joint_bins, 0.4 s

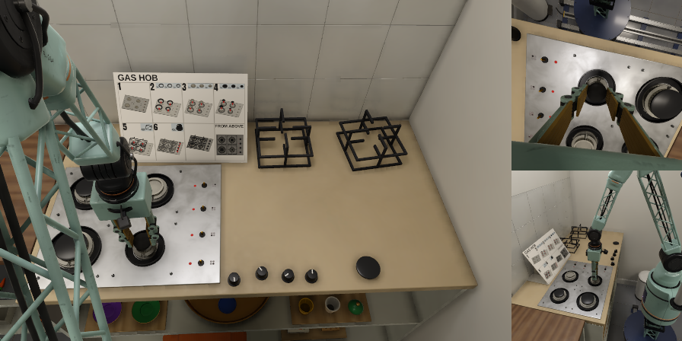R joints -8 24 137 0 19 3, 526 71 68, 0 0 -100, -9 100 0, 48. Torso joints 101. Camera 30 -202 1005, 61 -4 -79, -3 -100 3

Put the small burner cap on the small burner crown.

128 133 130 128 121 128 64 128
